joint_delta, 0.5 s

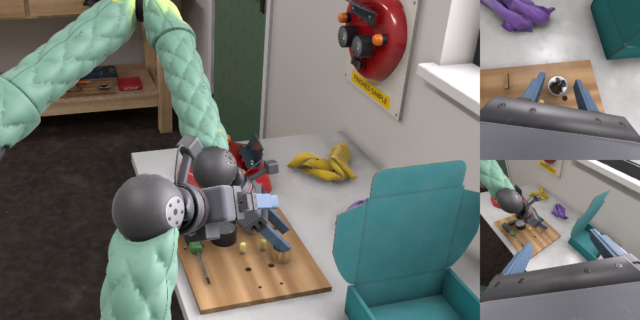R joints 58 23 -27 129 -113 84 -12, 653 8 1091, 44 79 -43, 87 -26 42, 110. L joints -45 128 35 131 49 -55 -84, 721 294 849, 69 6 -72, 8 -100 0, 56. Torso joints 462. Camera 741 -808 1608, -9 88 -47, 99 12 4

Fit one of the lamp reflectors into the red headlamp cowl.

R500500500500500500500500 L481496502500478501506500
